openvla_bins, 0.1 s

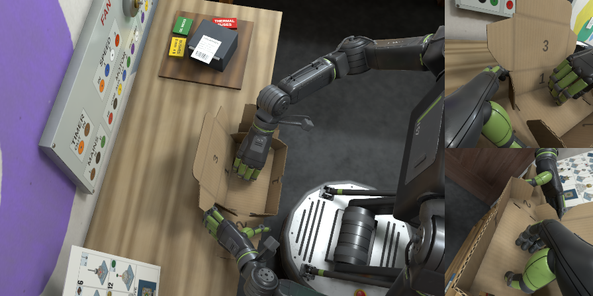R 87 50 1236, -12 37 92, -31 87 -39, 48, tips 15 16 124, 20 81 126, 4 79 126, -12 80 122, -27 82 109. L 48 173 1176, 26 -44 86, 91 41 -6, 96, tips 15 36 107, 20 -130 106, 4 -130 108, -12 -130 105, -31 -125 83. Base. Camera 1973, 1 -39 -92

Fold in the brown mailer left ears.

128 128 128 128 128 128 90 128 128 128 128 128 128 128 128 128 128 128 128 128 128 128 133 128 128 127 127 125 255 128 128 128 128 128 128 128 128 128 128 128 128 128 128 128 128 128 128
